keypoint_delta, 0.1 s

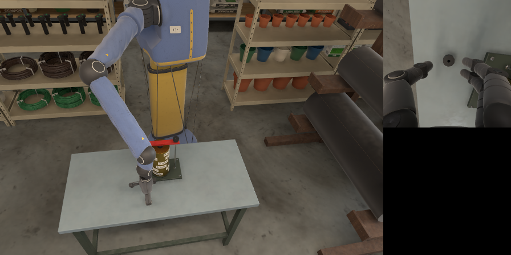R -147 1277 672, 0 100 1, -23 -1 97, 66, tips 0 -45 176, 15 43 178, -15 44 178. Base. Camera 1345, 5 73 68, 100 -8 0

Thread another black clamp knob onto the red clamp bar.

R500504500499500506502500496t500505500i500495500m500495500 B500500500
